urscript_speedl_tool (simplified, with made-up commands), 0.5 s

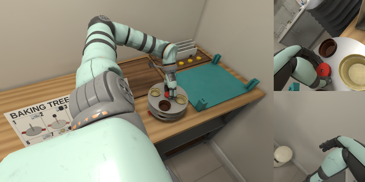R 575 230 -424, 0 100 0, 92 0 39, 81, tips 13 -10 103, 18 89 104, 3 90 105. L 142 491 406, -1 100 0, -28 0 96, 33, tips 13 -17 104, 17 -62 105, 3 -63 105. Base. Head 67 48. Camera 613, -2 75 66, 100 2 0

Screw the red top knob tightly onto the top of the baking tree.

right: speedl(in_tool([0.000, 0.001, 0.000, 0.00, 0.00, 0.00]), a=5)
right: rq_move(0)
right: set_thumb([0.000, 0.000, 0.000])
right: set_index([0.000, 0.000, 0.000])
right: set_middle([0.000, 0.000, 0.000])
left: speedl(in_tool([0.000, 0.001, 0.001, 0.00, 0.00, 1.20]), a=5)
left: rq_move(204)
left: set_thumb([0.000, -0.022, -0.004])
left: set_index([0.000, 0.017, -0.002])
left: set_middle([0.000, 0.009, -0.002])
set_base([0.000, 0.000, 0.000])
set_head([0.00, 0.00])
